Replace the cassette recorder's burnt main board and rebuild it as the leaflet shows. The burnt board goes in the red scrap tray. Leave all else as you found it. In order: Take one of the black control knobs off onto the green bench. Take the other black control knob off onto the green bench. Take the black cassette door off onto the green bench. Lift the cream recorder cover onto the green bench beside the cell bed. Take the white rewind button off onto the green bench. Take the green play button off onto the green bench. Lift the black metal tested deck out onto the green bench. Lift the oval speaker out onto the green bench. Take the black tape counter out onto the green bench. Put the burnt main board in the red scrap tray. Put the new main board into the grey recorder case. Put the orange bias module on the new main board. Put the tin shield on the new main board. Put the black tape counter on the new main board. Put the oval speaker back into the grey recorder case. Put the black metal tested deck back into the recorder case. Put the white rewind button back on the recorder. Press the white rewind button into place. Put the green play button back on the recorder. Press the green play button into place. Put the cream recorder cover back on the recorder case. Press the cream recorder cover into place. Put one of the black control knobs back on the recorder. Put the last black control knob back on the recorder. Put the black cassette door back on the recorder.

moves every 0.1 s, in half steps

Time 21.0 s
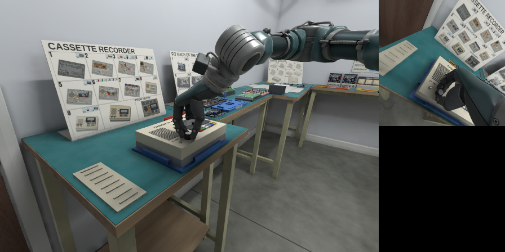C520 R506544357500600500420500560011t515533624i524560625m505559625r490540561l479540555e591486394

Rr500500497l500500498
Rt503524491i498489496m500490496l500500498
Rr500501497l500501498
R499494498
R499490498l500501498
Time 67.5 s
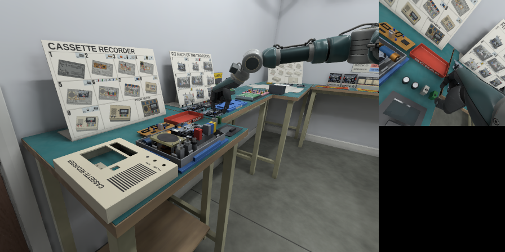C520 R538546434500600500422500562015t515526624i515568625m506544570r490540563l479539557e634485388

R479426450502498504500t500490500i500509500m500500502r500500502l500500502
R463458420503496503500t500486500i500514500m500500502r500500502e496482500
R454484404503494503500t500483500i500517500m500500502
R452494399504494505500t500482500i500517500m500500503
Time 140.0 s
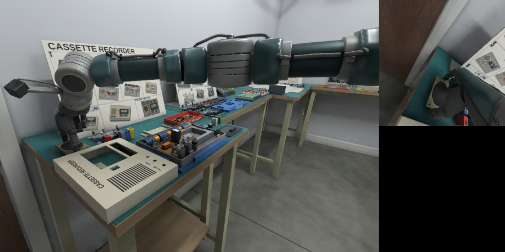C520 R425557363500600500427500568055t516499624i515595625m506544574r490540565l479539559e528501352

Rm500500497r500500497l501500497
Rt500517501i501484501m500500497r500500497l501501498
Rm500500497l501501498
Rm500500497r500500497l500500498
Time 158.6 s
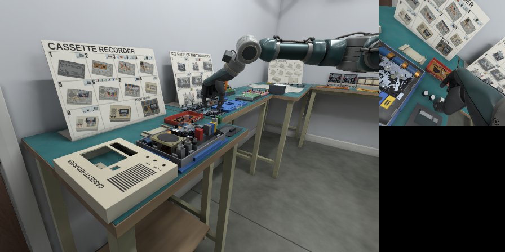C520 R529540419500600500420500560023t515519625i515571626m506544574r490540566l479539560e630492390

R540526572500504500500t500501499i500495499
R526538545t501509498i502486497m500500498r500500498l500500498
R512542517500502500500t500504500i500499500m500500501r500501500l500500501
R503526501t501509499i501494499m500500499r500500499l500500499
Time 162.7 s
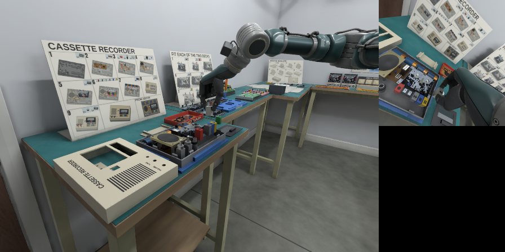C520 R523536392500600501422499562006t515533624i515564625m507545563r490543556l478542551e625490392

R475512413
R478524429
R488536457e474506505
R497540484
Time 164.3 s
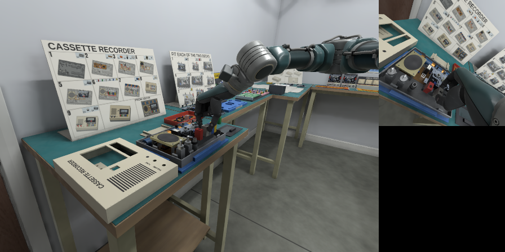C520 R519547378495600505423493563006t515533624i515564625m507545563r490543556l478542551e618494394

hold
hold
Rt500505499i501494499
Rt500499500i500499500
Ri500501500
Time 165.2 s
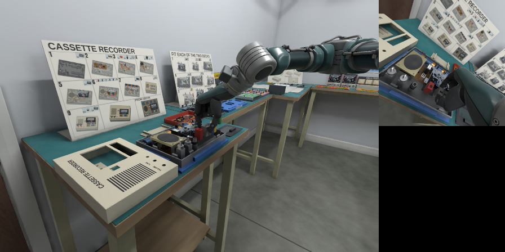C520 R519547378495600505423493563010t515530624i515566625m507545563r490543556l478542551e618495394

Rt500496500i500501500m500499505r500498504l500499502
Rm500499506l501498505
Rm500500507r500498507l500499504
R501494497m500500502r500500504
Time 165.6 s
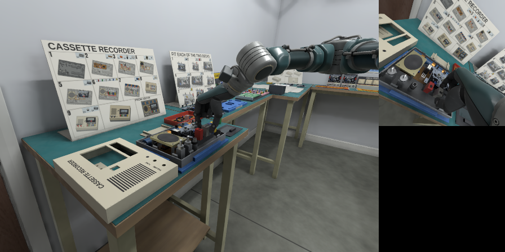C520 R519547378495600505423493563015t515526624i515568625m507544569r490541561l478540555e618495394

R501486497m500500502r500500504l500500502
R501476497m500500502
R498472496r500500502
R491474504499498498500m500500502r500500502l500500502
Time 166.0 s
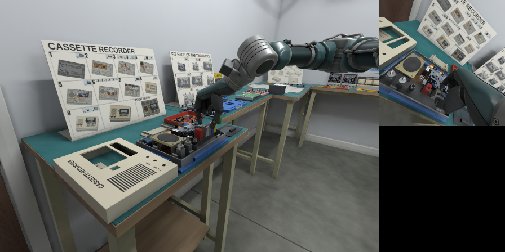C520 R519543378494600505423493563015t515526624i515568625m507544571r490541564l478540557e618493394

R476482515495496493500m500500502
R469494520494494492500m499500502r500499501l501500501
R476508515495496493500m499500502l501500501
R488516507496498495500
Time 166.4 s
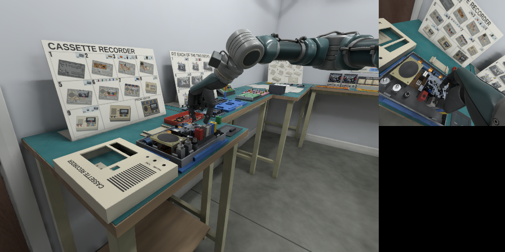C520 R514542382499600501421498561015t515526624i515568625m506544573r490540566l478540559e613492394

R496516502m500500501l500499501
R500514500
R502518499e502500499
R502518499
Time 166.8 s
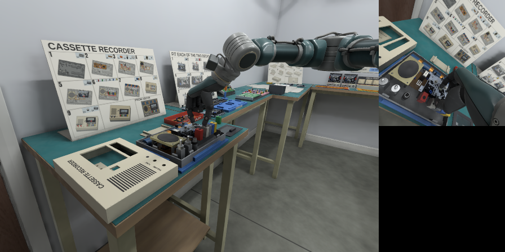C520 R514544382500600500420500561016t515525624i515568625m506543574r490540566l478539560e613492394

hold
R501510497
R501498497
R501486497
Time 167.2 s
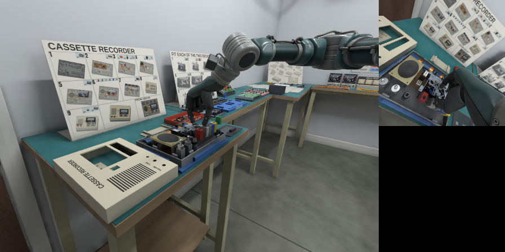C520 R514544382501600499421501561015t515526624i515568625m506543574r490540566l478539560e612492394

R500472496
R501470493
hold
hold
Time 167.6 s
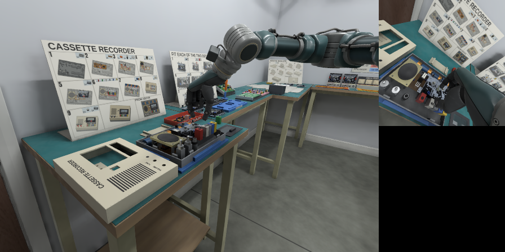C520 R514539382500600500421500561015t515525624i515568625m506543574r490540566l478539560e613490394

hold
R510500518
R520498541
R532498565
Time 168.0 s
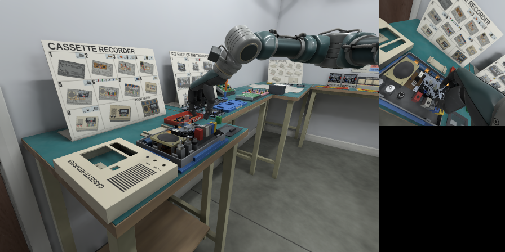C520 R515539385500600500421500561015t515525624i515568625m506543574r490540566l478539560e616491394

R538498577
R543500584
R544498588
R542498588
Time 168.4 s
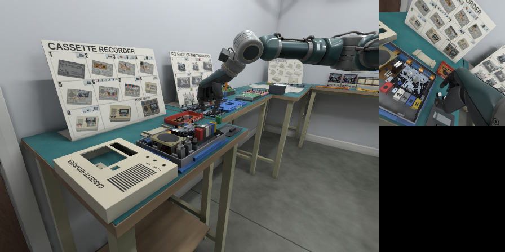C520 R524539404501600500421501561015t515525624i515568625m506543574r490540566l478539560e628492391

R542498588
R542500588
R543500586501502502500
R538512579
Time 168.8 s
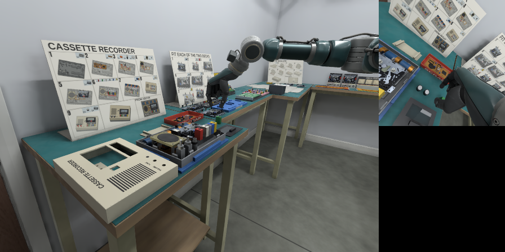C520 R534540424500600499421501561015t515525624i515568625m506543574r490540566l478539560e634493389

R533528566
R519538540
R509538516
R503524501
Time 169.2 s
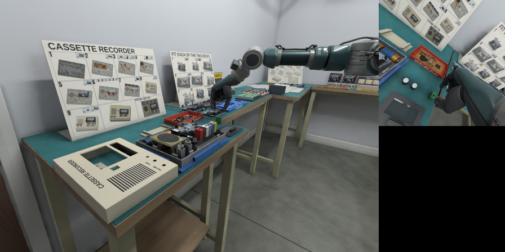C520 R538547434500600499421500561015t515525624i515568625m506543574r490540566l478539560e635495388

hold
hold
hold
hold
R498514496
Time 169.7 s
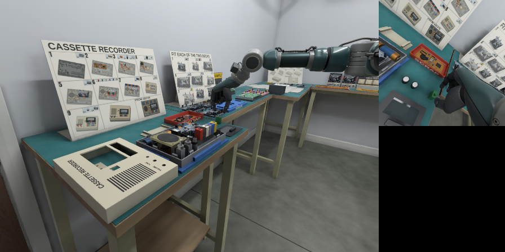C520 R538548434500600500421500561015t515525624i515568625m506543574r490540566l478539560e635495388

R498530496e499498503
R498536496e497496503
R499528498e496500502
R500516496e498504501
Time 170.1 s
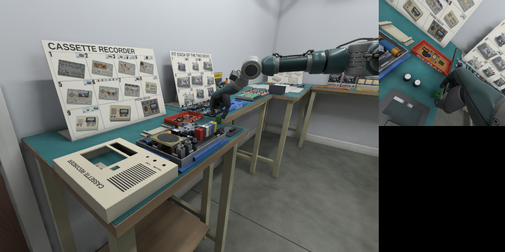C520 R538555434500600500421500561015t515525624i515568625m506543574r490540566l478539560e635495389

Re500502500
hold
Rt500503500i500497500
Rt500505500i500495500
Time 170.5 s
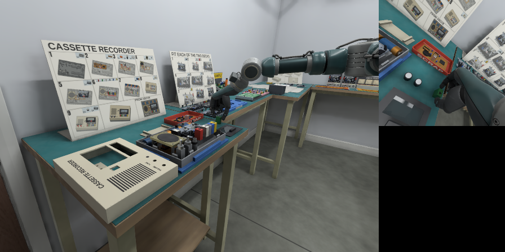C520 R538555433500600500421500561014t515526624i515567626m506543574r490540566l478539560e635495389

Ri500495500
Rt500504500i500495500
Rt500504500i500494500
Rt500501499i500497499
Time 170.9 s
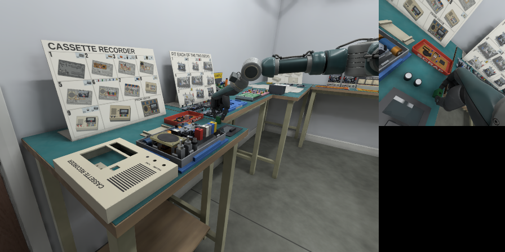C520 R538555433500600500421500561008t515530625i515563626m506543574r490540566l478539560e635495389

Rt501505498i501493497m500500499r500501499l501500499
Rt501510497i502490496m500500497r500500497l501500497
Rt501512497
Rm500500497r500500497l501500497
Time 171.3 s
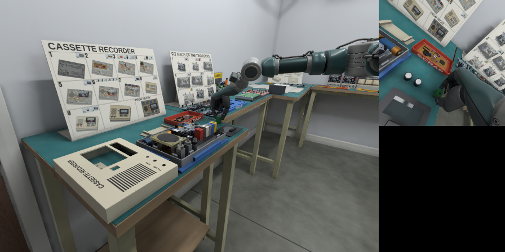C520 R538555433500600500421500561007t515530624i516561625m506544572r490540563l479539557e635495389

R499498498m500500497r500500497l501501497
Ri501490497m500500497r500500497
Rm500500497r500500497l500500498
R501494497m500500497r500501497l500500498
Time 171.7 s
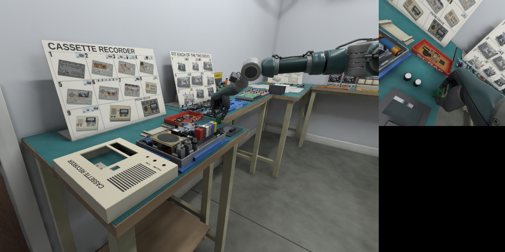C520 R538555434500600500421500561007t515531624i516561625m506544568r490540560l479540554e635495389

R501474497
R500450496m500500497r500501498l500501498
R498424490
R494412481m500500497r500501498
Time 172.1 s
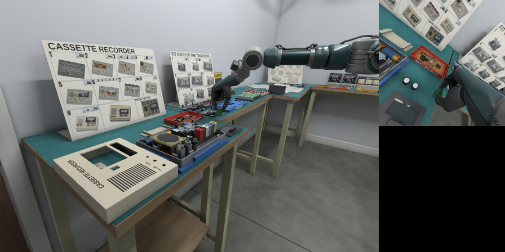C520 R538544433500600500421500561007t515531624i515561625m506544565r490541557l479540552e635494388

R481430451
R470460419m500501498r499501499l500501499
R464482402
R462494397
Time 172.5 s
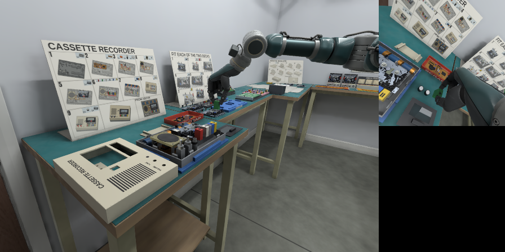C520 R532536416500600500421500561007t515531624i515561625m506545562r490542556l478541551e634492389

R462500397r500501499e475490508
R462500397499502498500
R462498397
R462500397
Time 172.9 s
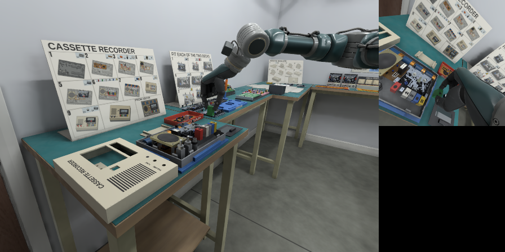C520 R523536395500600500422500562007t515531624i515561625m506545562r490543556l478542551e627490391

R465500398
R465500404
R472504425500500500500
R482506449e465492504
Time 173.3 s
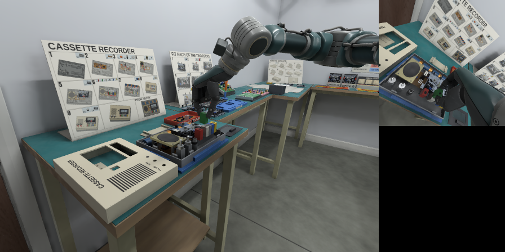C520 R517536378500600500422500562007t515531624i515561625m506545562r490543556l478542551e615489394

R493504473e483492501
Re496496500
hold
hold
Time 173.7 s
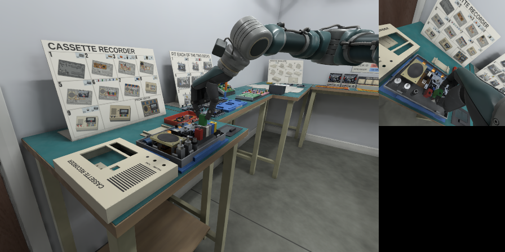C520 R516537375500600500422500562007t515531624i515561625m506545562r490543556l478542551e612488394

R499506498499502498500
R497512499
R497514499
R499512498502500499500
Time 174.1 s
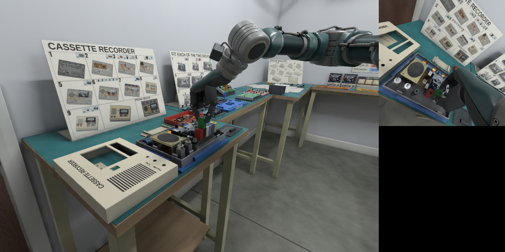C520 R516539375501600500422501563007t515531624i515561625m506545562r490543556l478542551e611489394

R501508497
hold
hold
hold
R501508497
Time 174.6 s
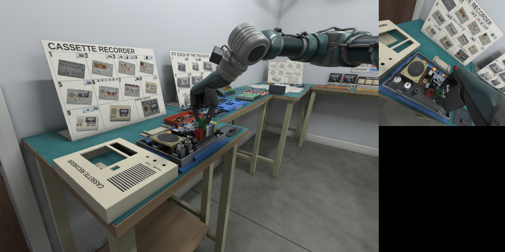C520 R516540375501600500422501563007t515531624i515561625m506545562r490543556l478542551e611489395

R501516497
R501520497
R499518498
R499514498
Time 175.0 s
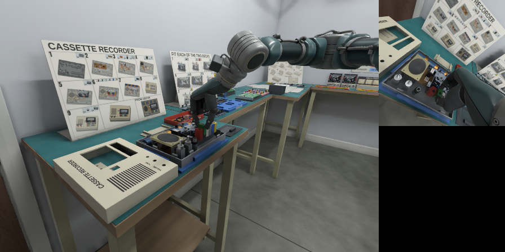C520 R516544375501600500422501563007t515531624i515561625m506545562r490543556l478542551e611491395

R499510498
R501508497
R501506497
R499506498
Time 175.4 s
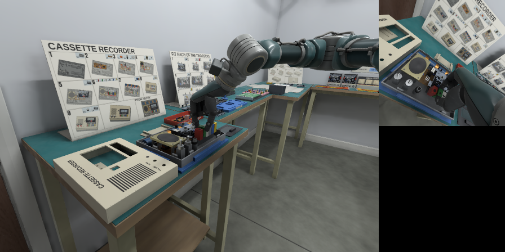C520 R516546375501600500422501563007t515531624i515561625m506545562r490543556l478542551e611492395

R498506496
R498506496
hold
hold
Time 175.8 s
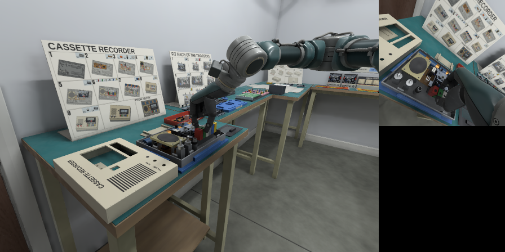C520 R516547375501600500422501563007t515531624i515561625m506545562r490543556l478542551e611492395

hold
Rt501508498i501493498
Rt500503499i500498499
Rt500499500i500501500
Rt500499500i500501500
Rt500498500i500502500
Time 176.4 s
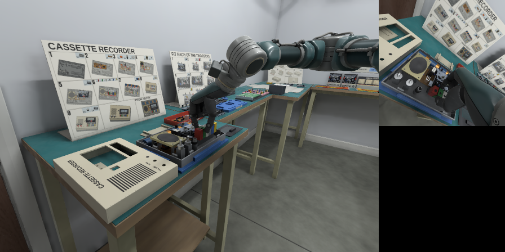C520 R516547375501600500422501563010t514529624i515563625m506545562r490543556l478542551e611492395

R501500497t500498500i500502500
Rt500497500i500503500
Ri500503500m500500502r500498502l500499501
Rt501498500i500503500m500498507r500498506l501498505
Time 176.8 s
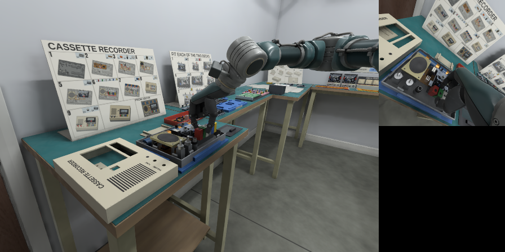C520 R516547375501600500422501563014t514526624i515567625m506545564r490541557l478541552e611493395

Rm500498508r500499505l500499504
R499496498m500499507r500500503l500499503
R501488497m500500505r500500502l500500502
R501480497m500500502r500500502
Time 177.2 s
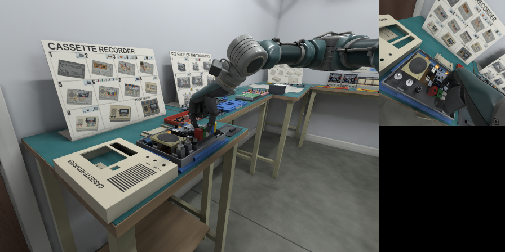C520 R516545375501600500422501563015t515526624i515568625m506543572r490541562l478540556e611492395

R501474497m500500502r500500502l501500502
R497474499m500501502r500500502
R486480508500498500500r500500502l500500502
R475490517501496502500r500500502l500500502
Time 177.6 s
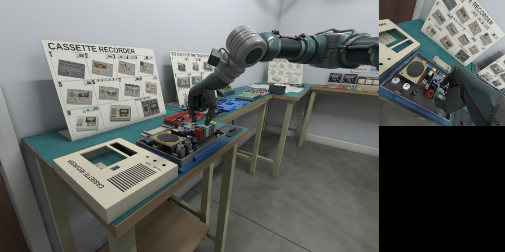C520 R515541376501600500422501563015t515525624i515568625m506543574r490541564l479539558e611490395

R477504517501496502500r500500502
R484516509
R493518503
R500516500
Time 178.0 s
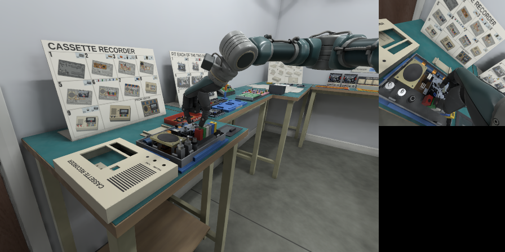C520 R511543379500600500421500561016t516525624i515568625m506544574r490541566l478539559e609492395

R502514499
R502518499500500500500
hold
Rt499501501
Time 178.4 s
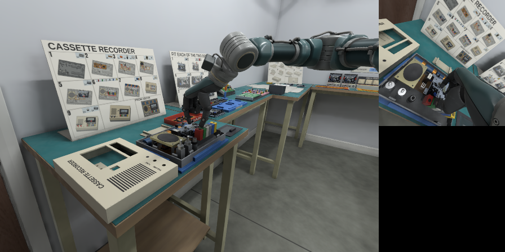C520 R511544379500600500421500561016t516525624i515568625m506544574r490541566l478539559e609492395

R502504499
R501492497
R501480497e506484499
R500470496
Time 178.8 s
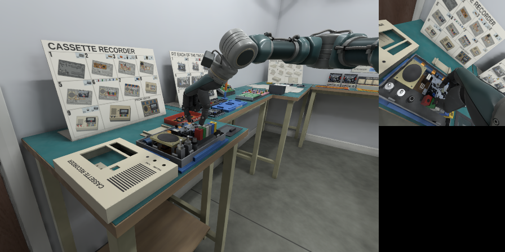C520 R511541379500600500421500561015t515526625i515568625m506544574r490541566l478539559e609491395

R502476495
hold
hold
hold
R503480503
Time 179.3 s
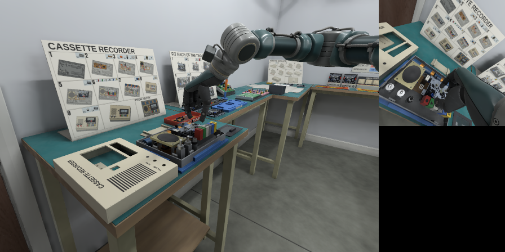C520 R511539379500600500421500561015t515526625i515568625m506544574r490541566l478539559e609489395

R507464512
R522468536500504500500
R537484560500508500500
R543494571500508500500
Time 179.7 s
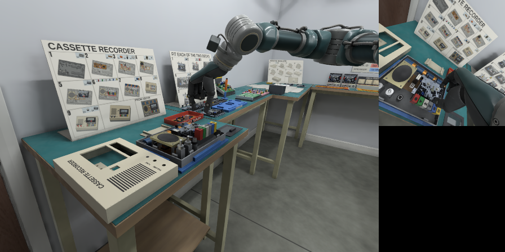C520 R516534387500600500423500563015t515526625i515568625m506544574r490541566l478539559e616488394

R542498567500508500500
R534500553500506500500
R522500536501506502500
R512500517
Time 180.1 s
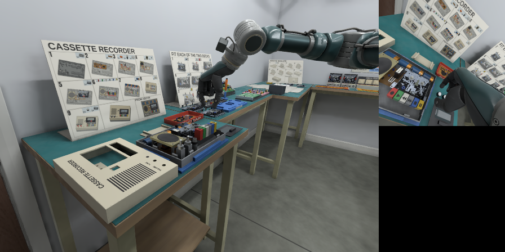C520 R523534399500600500426500567015t515526625i515568625m506544574r490541566l478539559e625490392

hold
hold
hold
Rt500498500i499504501m500500501
Rt500484502i499519500m499503511r500500503l501499501
